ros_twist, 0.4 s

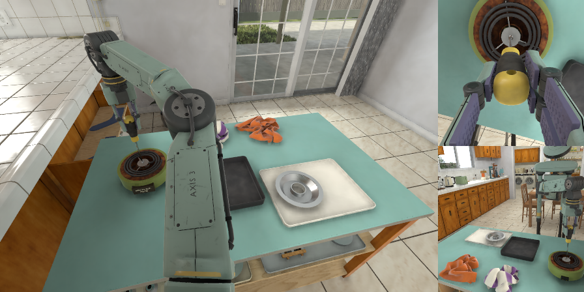R 878 38 262, 0 0 -100, 20 -98 -1, 31. Base. Head -22 40. Camera 235 -32 642, 71 -29 -64, -37 -93 0

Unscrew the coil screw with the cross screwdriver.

twist: {linear: {x: -0.003, y: 0.003, z: 0.001}, angular: {x: -0.01, y: 0.01, z: -2.16}}
gripper: {position: 0.000}
cmd_vel: {linear: {x: 0.000, y: 0.000}, angular: {z: 0.000}}
head: {pan: 0.00, tilt: 0.00}
